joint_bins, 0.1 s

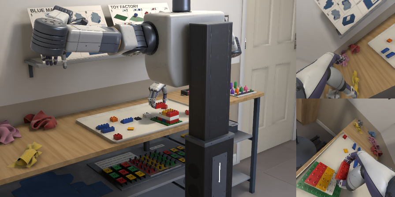R joints 54 57 -80 104 99 -51 -60, 433 -175 105, 0 1 -100, -5 100 1, 57, tips 15 12 124, 24 84 126, 7 85 125, -10 42 56, -22 41 52. L joints 67 106 -51 137 85 -66 37, 379 380 397, 0 0 -100, -100 0 0, 96, tips 15 12 123, 21 -106 124, 4 -106 125, -13 -107 122, -28 -104 102. Torso joints 785. Base. Camera -1052 956 658, 78 -56 -27, -59 -81 -3

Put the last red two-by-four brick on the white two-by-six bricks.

126 130 127 123 132 130 118 113 128 128 128 128 128 128 128 128 128 128 128 128 128 128 128 128 128 128 128 128 128 128 255 128 128 128 128 128 128 128 128 128 128 128 128 128 128 128 128 128 128 128
